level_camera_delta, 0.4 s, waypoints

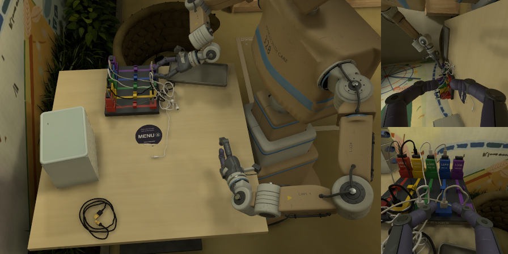R -121 1062 1013, -92 39 -6, -6 0 100, 25, tips 0 -21 147, 0 20 147. L 110 987 617, -25 26 94, 5 97 -25, 18, tips 0 18 130, 0 -17 130. Base. Camera 1124, 1 82 57, 100 -1 0

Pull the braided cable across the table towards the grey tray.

R533462522476478473498t500501500i500500500 L500500501500500500499t500501500i500500500 B500500500
